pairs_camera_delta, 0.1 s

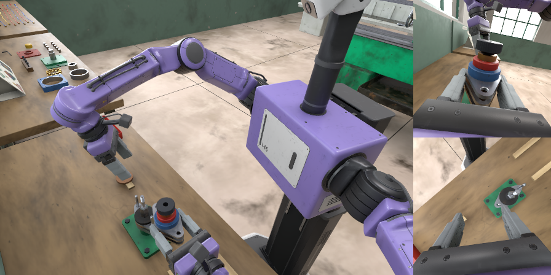R -224 73 721, 36 68 64, 18 62 -76, 73. L -87 194 591, -64 -49 59, 77 -37 52, 58. Base. Camera 718, 4 -79 -62

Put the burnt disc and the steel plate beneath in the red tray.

R: position x=+8 y=+15 z=-5 rotation rx=-2.0 ry=+31.6 rz=+22.8 grip=+3 | L: position x=+2 y=-2 z=-1 rotation rx=+0.2 ry=-0.2 rz=+0.1 grip=-10 | base forward=+0 left=+0 turn_left=+0.0
